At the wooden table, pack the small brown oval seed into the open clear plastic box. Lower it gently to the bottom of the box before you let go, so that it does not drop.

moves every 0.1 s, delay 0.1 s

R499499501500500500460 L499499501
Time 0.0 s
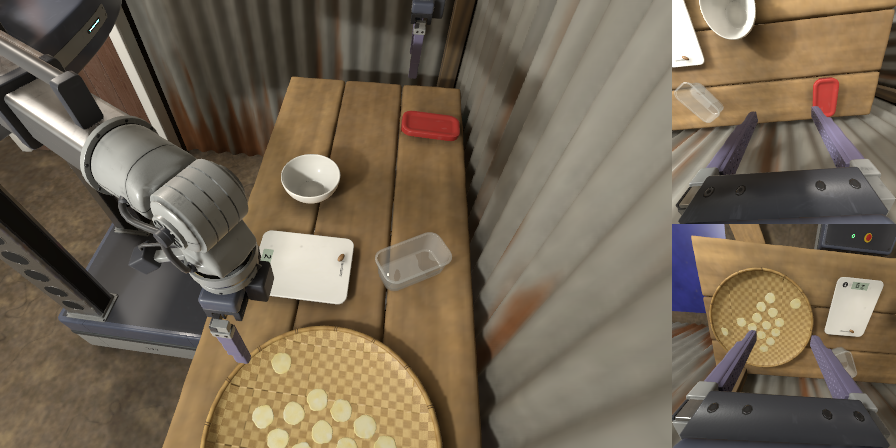C554 R472631302500600499514501599080e451568316 L541631450500600500514500599080e516568454

R503499508500496500460 L501499500499500497500
R508499520500491500460 L504498500499500492500
R515499537500484500500 L507497499498500486500
R521499550500478500500 L509493499497500480500
R524499558500474500460 L510489499496500477500
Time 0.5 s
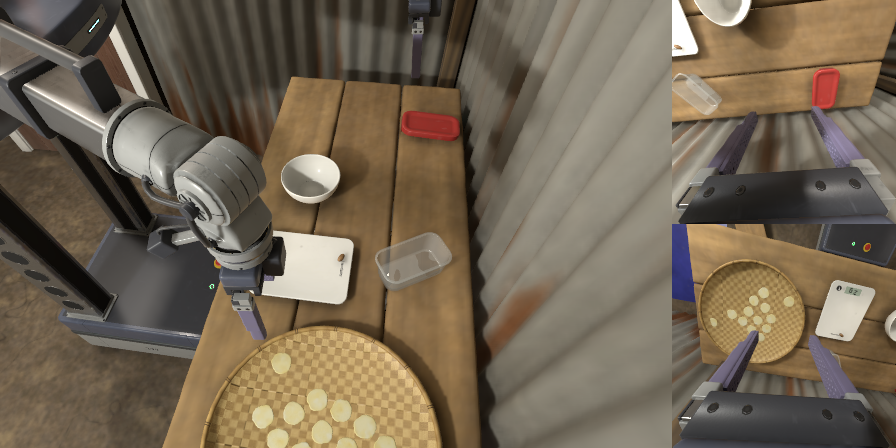C554 R478631316500600499490501600061e455568327 L544629450520598497514500599080e508568455

R525499561500472500500 L510484499496500476500
R525499561501472500500 L509480499497500476500
R525499559501472500500 L507476499497500476500
R526499559501473500500 L505473499496500476500
R526499560500472499500 L503469500496500475500
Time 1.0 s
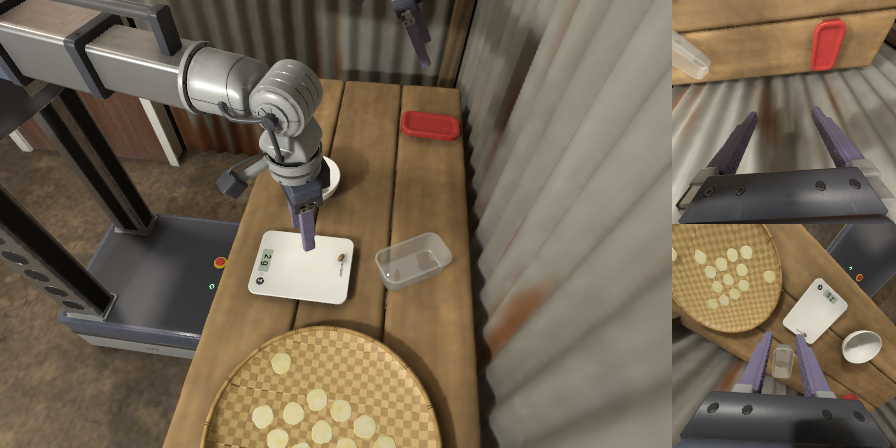C554 R489631343500600499450500587034e466568351 L547621449553584493514500599080e489568458

R525499559501473499500 L501466501496500476500
R523499557501474500500 L498464501497500477500
R520499548501478500500 L497467501497500480500
R515499537500483500500 L496473500498500484500
R509499523500490500500 L497482500499500490500
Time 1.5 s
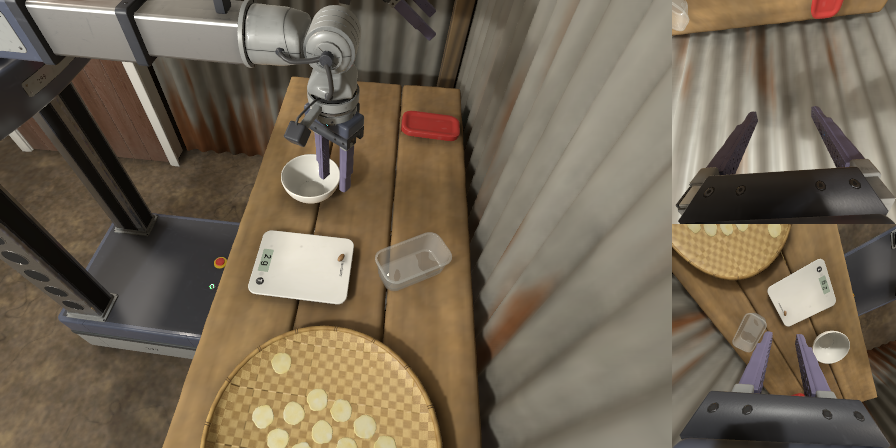C554 R500631368500600500420500560034e475568372 L547606450579561489514500599080e473568460

R504499511
R501499503501499499500
hold
R499499499
R499499499500500500500
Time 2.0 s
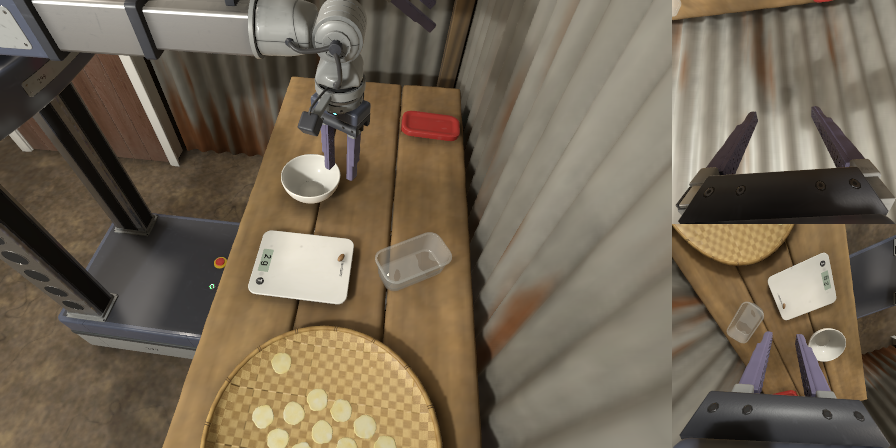C554 R501631371500600500418500557034e476568374 L547604450581557489514500599080e471568460

hold
R499500500
R499504500e501505500 L499503500e500505500
R500509501e501510500 L499508500e500510500
R500515500e501516500 L500514500e500516500
R500519500e501520500 L500519500e501520500
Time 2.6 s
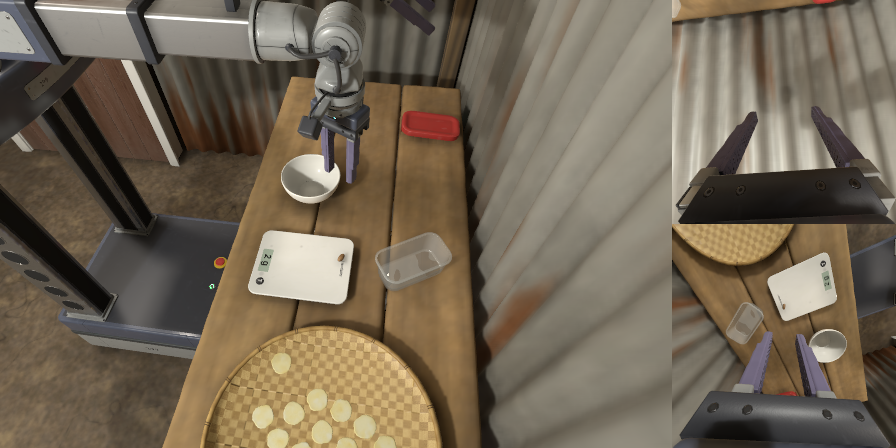C554 R501634371500600500418500557034e476571374 L547607450581557489514500599080e471571460

R499524500e500523500 L500523500e501523500
R499527500e500524500 L499527500e502524500
R499530500e500525500 L499530500e503525500
R500530500e501525500 L499529500e502525500
R500530500e501525500 L500528500e502525500
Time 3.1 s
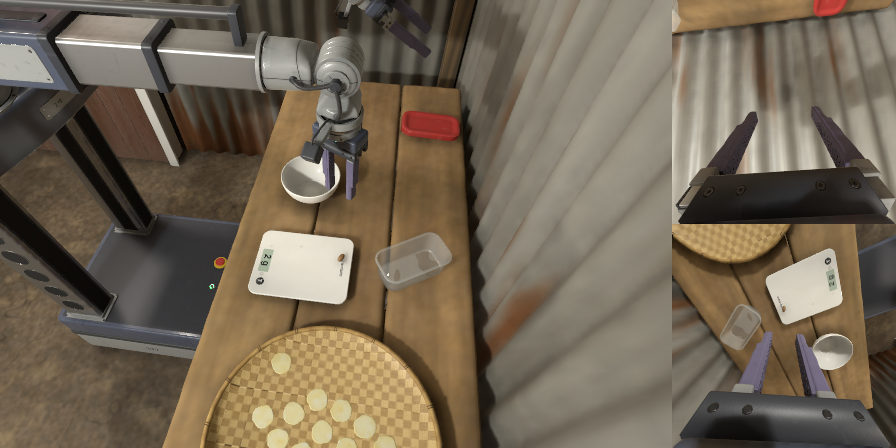C554 R501647371500600500418500557034e476583374 L547621450580559489514500599080e472583460

R500530500e501525500 L500526500e501525500
R499531500e500525500 L499527500e501525500
R499531500e500525500 L499527501e500525501
R499530500e500524500 L499526500e500524501
R500530500e501524500 L500526500e501524500
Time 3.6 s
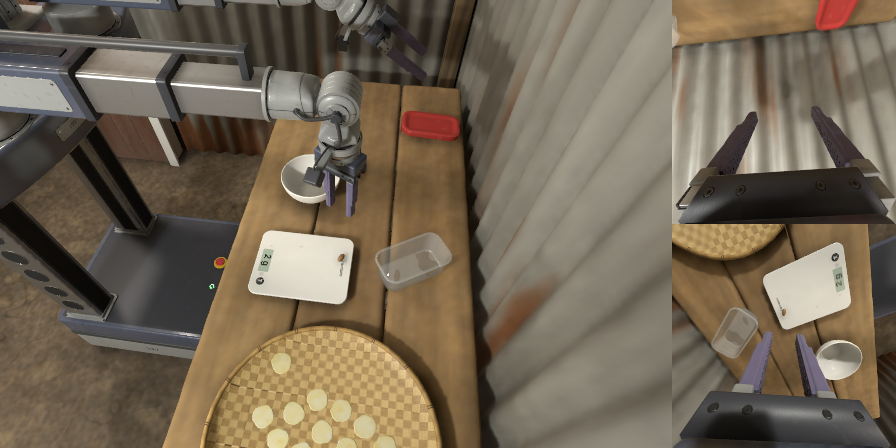C554 R501658371500600500418500557034e476596374 L547633450580559489514500599080e472596460

R500530500e501524500 L500526500e501524500
R500530500e501525500 L500526500e501525500
R499530501e500524500 L499526500e500524500
R499531501e500525500 L499527500e501525500
R499531500e500525500 L499527500e500525500
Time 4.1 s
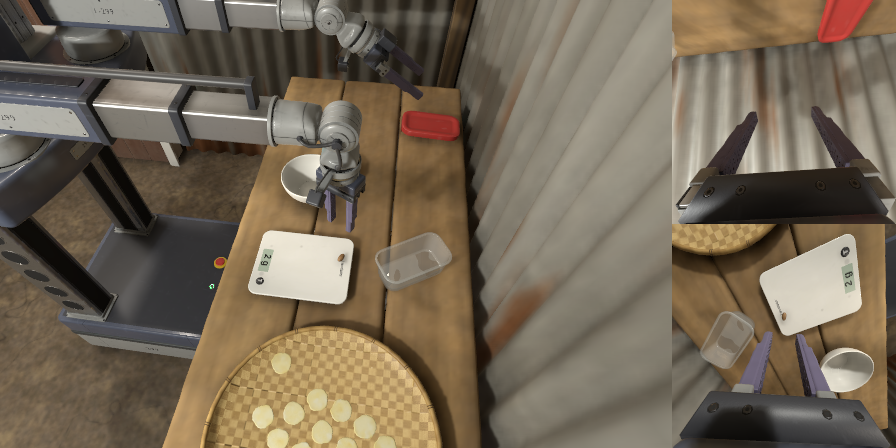C554 R501671371500600500418500557034e476608374 L547645450580559489514500599080e472608460

R500531500e501525500 L500527500e501525500
R500531500e501524500 L500527500e501524500
R500530500e501524500 L499526500e500524501
R499530500e500525500 L499526500e500525501
R499531500e500525500 L499527500e500525501
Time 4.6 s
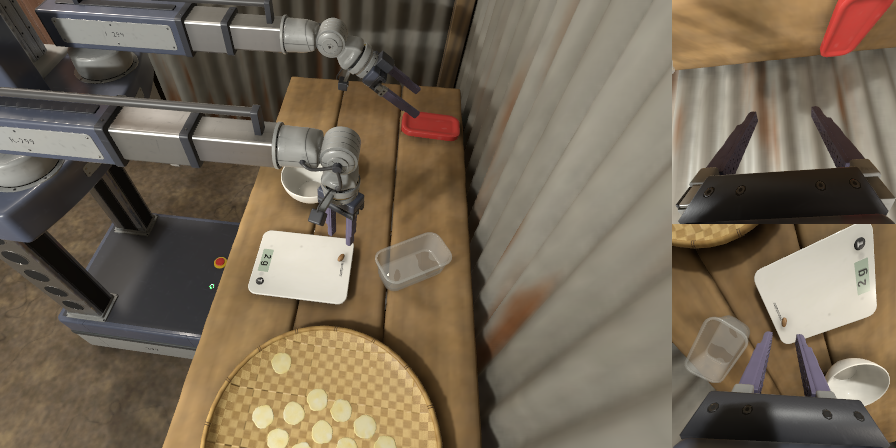C554 R501683371500600500418500557034e476621374 L547658450580559489514500599080e472621460

R499530500e500525500 L500526500e501525500
R500528500e501525500 L500524500e500525501
R500524500e501525500 L499520500e498525501
R500519500e501520500 L499516500e497520501
R499511500e500512500 L499509501e499512501
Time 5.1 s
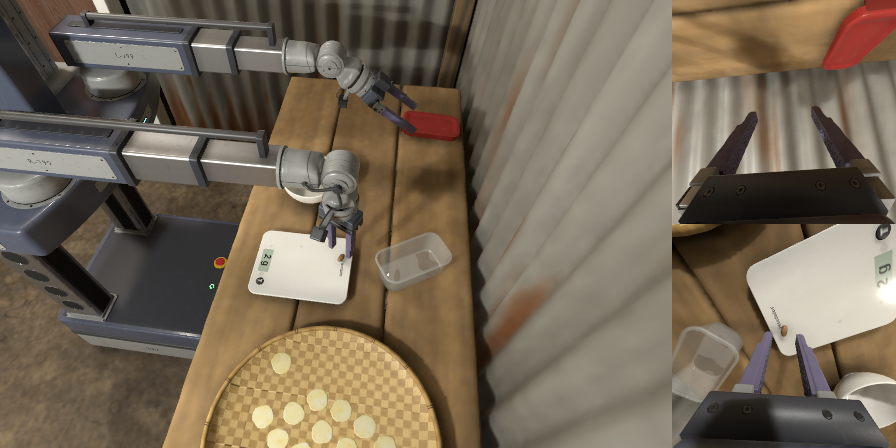C554 R501695371500600500418500557034e476633374 L547669450581557489514500599080e471633460

L500503500
hold
hold
R500501500 L499501500
R500508500e501509500 L499507501e500509501
R500515500e501516500 L499514501e500516501
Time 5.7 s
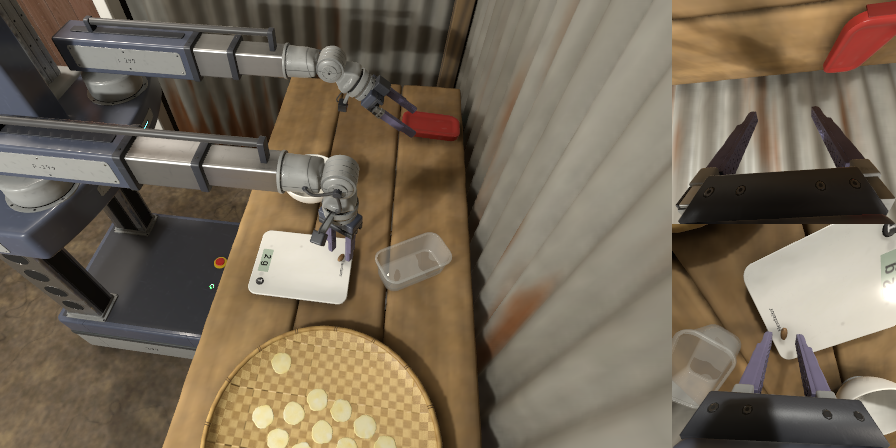C554 R501697371500600500418500557034e476635374 L547670450581557489514500599080e471635460

R500517500e501518500 L500517500e500518501
R500512500e500513500 L500512500e500513500
hold
hold
hold
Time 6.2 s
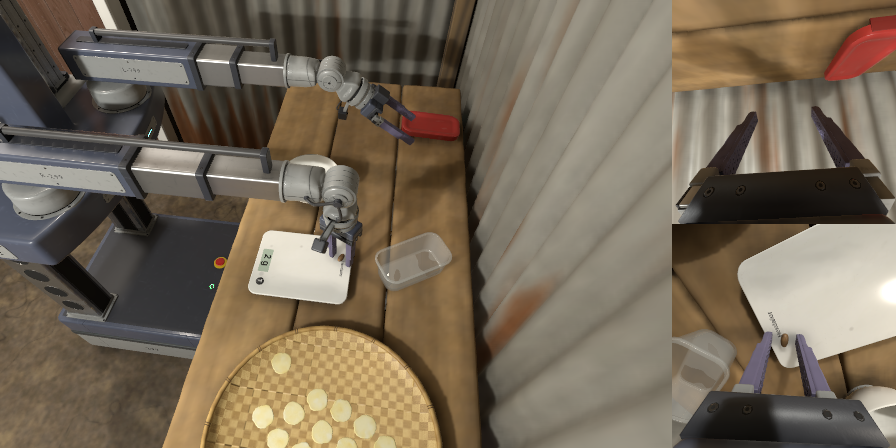C554 R501702371500600500418500557034e476640374 L547676450581557489514500599080e471640460

hold
hold
R499499500500500500475
hold
hold
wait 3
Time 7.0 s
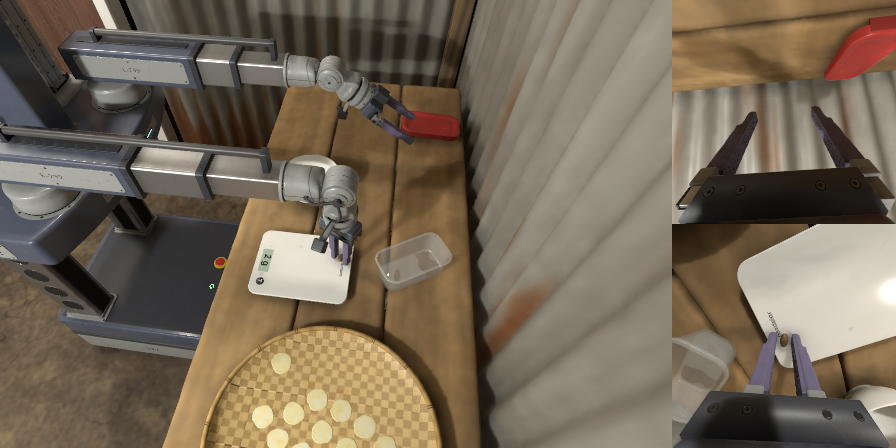C554 R501702371500600500418500557011e476640374 L547676450581557489514500599080e471640460

hold
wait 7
R499497501 L499497500
R499490501e500491500 L499490500e500491500
R500481500e500483500 L500481500e500483500
R500473500e501477500 L500473500e499477500
